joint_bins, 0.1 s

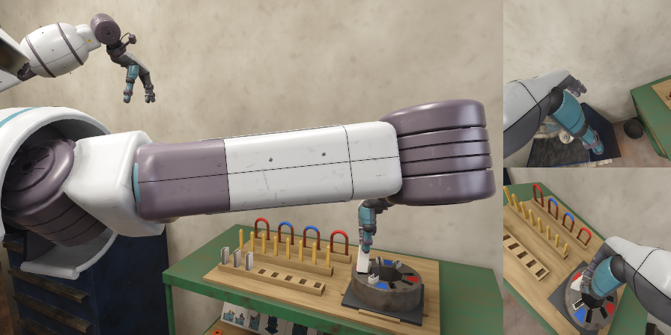R joints -30 100 32 90 104 -49 -2, 628 -625 167, -19 8 -98, 98 11 -18, 2, tips 21 40 153, 24 71 155, 9 55 79. L joints 129 41 -81 88 -100 90 -134, 772 179 592, 0 0 -100, -100 0 0, 119, tips 21 14 152, 30 -130 154, 6 -130 154. Torso joints 529. Base. Camera -310 -596 582, 93 30 -20, 30 -95 -3

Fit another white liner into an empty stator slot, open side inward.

126 130 128 126 130 128 128 0 128 128 128 128 128 128 128 128 128 128 128 128 128 128 128 128 255 128 128 128 128 128 128 128 128 128 128 128 128 128
